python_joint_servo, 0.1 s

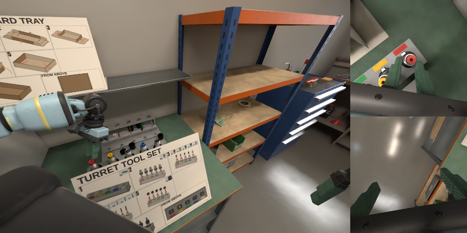R joints 91 62 -56 131 -76 112 -101, 319 -279 303, 0 1 -100, 17 99 1, 110. L joints 110 78 -106 107 -79 107 -154, 301 457 184, -45 3 -89, 7 100 0, 24. Torso joints 502. Base. Camera 116 30 603, 76 28 -58, 34 -94 0
right.servo_j([1.587, 1.090, -0.971, 2.283, -1.331, 1.947, -1.755])
right.gripper.move(0.110)
left.servo_j([1.926, 1.366, -1.856, 1.875, -1.377, 1.859, -2.691])
left.gripper.move(0.024)
torso.move(0.502)
base.move(0.000, 0.000, 0.000)

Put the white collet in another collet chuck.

right.servo_j([1.589, 1.090, -0.970, 2.284, -1.329, 1.948, -1.754])
left.servo_j([1.996, 1.371, -1.894, 1.862, -1.347, 1.731, -2.478])
